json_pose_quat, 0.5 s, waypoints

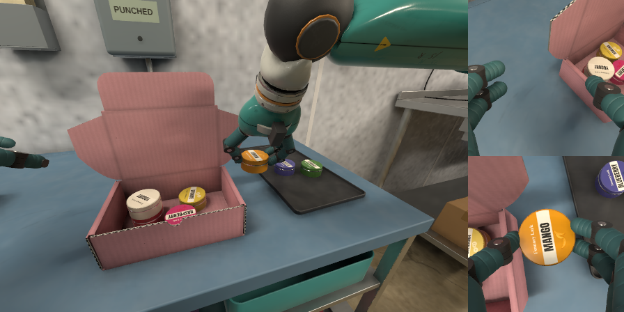R 495 -161 109, 55 -7 -83, -13 -99 0, 47, tips 0 -32 145, 12 32 146, -12 32 146. L 499 196 158, 62 -53 -57, -65 -76 0, 79, tips 0 49 145, 12 -48 147, -12 -48 147. Base. Head -17 25. Camera 195 -27 262, 87 -26 -42, -29 -96 0
{"right": {"position": [0.495, -0.161, 0.109], "rotation": [0.018, 0.955, -0.062, 0.291], "gripper": 0.047, "thumb": [0.000, -0.032, 0.145], "index": [0.012, 0.032, 0.146], "middle": [-0.012, 0.032, 0.146]}, "left": {"position": [0.499, 0.196, 0.158], "rotation": [0.162, 0.831, -0.306, 0.435], "gripper": 0.079, "thumb": [0.000, 0.049, 0.145], "index": [0.012, -0.048, 0.147], "middle": [-0.012, -0.048, 0.147]}, "base": [0.000, 0.000, 0.000], "head": [-0.295, 0.437]}

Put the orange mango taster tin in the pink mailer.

{"right": {"position": [0.497, -0.036, 0.105], "rotation": [0.019, 0.955, -0.062, 0.290], "gripper": 0.032, "thumb": [0.000, -0.019, 0.142], "index": [0.012, 0.022, 0.144], "middle": [-0.012, 0.021, 0.144]}, "left": {"position": [0.499, 0.197, 0.158]}}
